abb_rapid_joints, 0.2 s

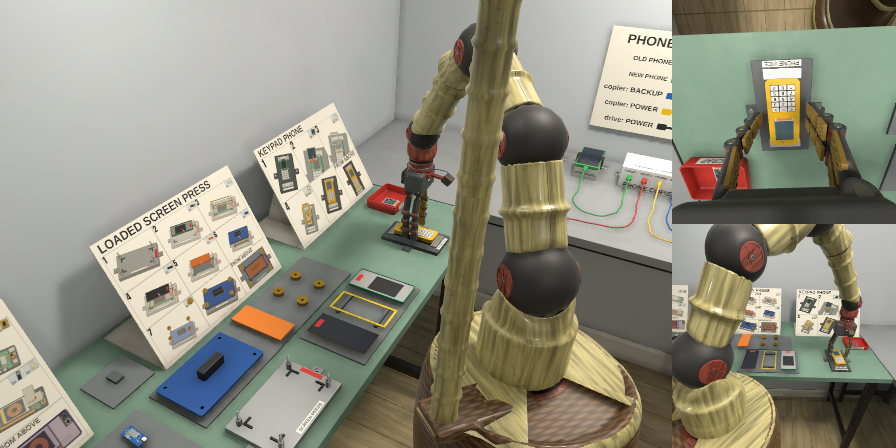R joints 10 28 29 83 0 41 -49, 641 -104 896, -1 0 -100, -64 77 0, 71. Torso joints 244. Base. Camera -558 570 1749, 80 -29 -53, -34 -94 0
MoveAbsJ [9.7,27.7,28.8,82.5,0.0,41.0,-49.4], vmax, fine, tool0;
g_MoveTo 70.9;
Set_torso [244.4];
Set_base [0.0,0.0,0.0];

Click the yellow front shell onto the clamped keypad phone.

MoveAbsJ [9.8,25.8,27.8,83.1,0.0,43.5,-49.5], vmax, fine, tool0;
g_MoveTo 107.6;
Set_base [0.0,-0.1,0.0];
